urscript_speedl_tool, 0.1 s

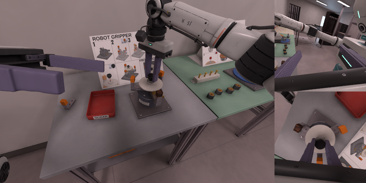R 64 308 426, 0 100 0, -67 0 75, 32. L -90 107 163, 99 7 -10, -6 -40 -91, 128. Head -1 43. Camera 476, 0 68 73, 100 0 0

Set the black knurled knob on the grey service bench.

speedl(in_tool([-0.001, 0.000, -0.005, 0.02, 0.02, -2.19]), a=5) # right
rq_move(255) # right
speedl(in_tool([0.000, 0.000, 0.000, 0.00, 0.00, 0.00]), a=5) # left
rq_move(0) # left
set_head([0.00, 0.00])
